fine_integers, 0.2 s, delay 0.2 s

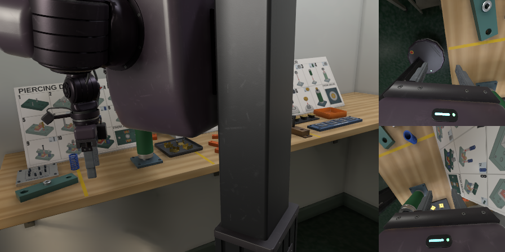R 526 -242 181, 0 0 -100, 74 -67 0, 48. L 326 41 92, 0 0 -100, 71 -70 0, 70. Base. Camera -301 493 399, 55 -79 -28, -83 -56 -5
52633,-24158,18121,-28691,-12790,11,4820,32576,4094,9179,-28963,-12111,51,7006,0,0,0

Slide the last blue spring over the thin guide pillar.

52545,-24308,18139,-28677,-12781,-25,4820,33774,4208,9055,-28733,-12602,45,7006,7,17,1
